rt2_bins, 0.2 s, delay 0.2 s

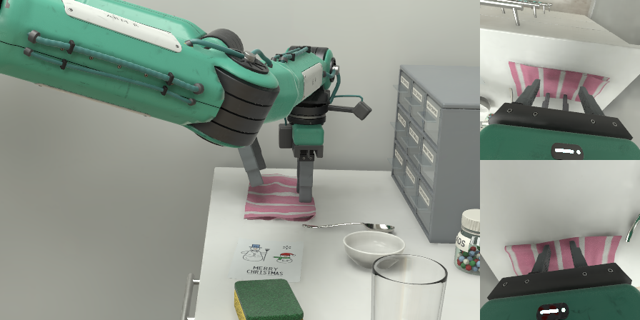R 763 -217 14, 1 -1 -100, -70 -72 1, 40. L 710 -157 46, 22 -25 -94, 75 66 0, 80. Camera -222 -1052 440, 68 68 -28, 71 -70 2

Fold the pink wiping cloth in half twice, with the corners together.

0 128 128 128 128 128 128 163 128 128 115 128 128 132 152
